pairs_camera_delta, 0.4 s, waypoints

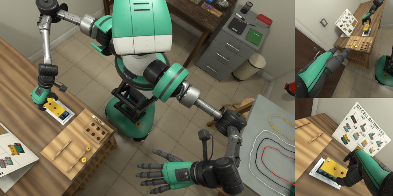R -518 31 803, -15 38 91, -59 70 -39, 38, tips 15 10 124, 15 83 125, 7 43 74, -10 41 66, -21 39 59. L 71 234 543, -10 21 97, 97 -19 14, 49, tips 69 -87 87, 34 -146 93, 6 -157 98, -23 -147 95, -49 -123 82. Base. Camera 1798, 14 -39 -91

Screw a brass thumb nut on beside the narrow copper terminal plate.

R: position x=+1 y=-2 z=-5 rotation rx=+0.1 ry=+0.1 rz=+0.0 grip=+2 thumb thumb_x=+0 thumb_y=-2 thumb_z=+1 index index_x=+1 index_y=+4 index_z=+0 middle middle_x=-1 middle_y=+1 middle_z=+6 ring ring_x=+0 ring_y=-1 ring_z=+0 little little_x=+0 little_y=+0 little_z=+0 | L: position x=+0 y=+0 z=+0 grip=+1 thumb thumb_x=+0 thumb_y=-1 thumb_z=+0 middle middle_x=-1 middle_y=+0 middle_z=+0 ring ring_x=+0 ring_y=-1 ring_z=-2 little little_x=+1 little_y=-1 little_z=+1 | base forward=+0 left=+0 turn_left=+0.0
